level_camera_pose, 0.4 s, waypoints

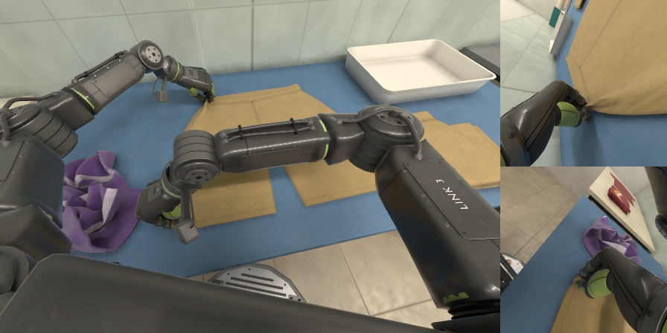R -174 436 153, 3 100 0, -99 3 -14, 0, tips 15 36 124, 21 50 126, 4 51 127, -13 47 121, -27 49 110. L -155 441 590, 1 94 35, -98 7 -17, 0, tips 17 -44 124, 19 -60 124, 4 -50 127, -12 -49 122, -27 -51 109. Base. Head 10 55. Camera 1239, 0 82 57, 100 0 0
R457609288503600500401503486000t500500500i500500500m500500500r500500500l500500500 L461610398501594535402507483000t500500500i500500500m500500500r500500500l500500500 B500500500 E500500

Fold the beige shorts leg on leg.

R458603289503600500401503486000t506542477i497476487m501484491 L462607398500594535402506483000t503463476i501519492m501516491l500499500
